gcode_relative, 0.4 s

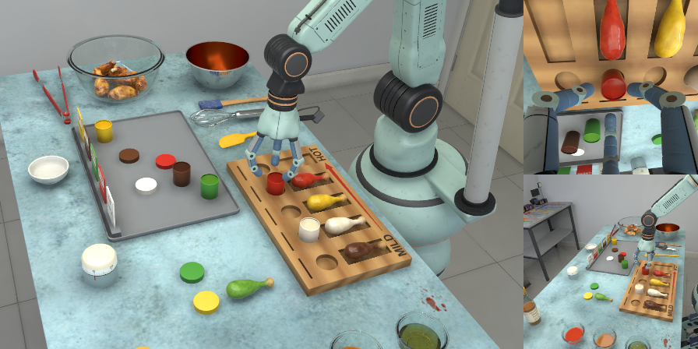R 316 40 75, 7 8 -99, 52 85 11, 51, tips 0 -34 146, 29 17 146, -29 16 146. Base. Camera 822 978 871, -36 -71 -61, -91 41 7

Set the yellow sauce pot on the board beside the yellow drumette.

G91 G1 X55.8 Y-61.8 Z27.3 A-0.3 B0.6 C-9.5 S53.5
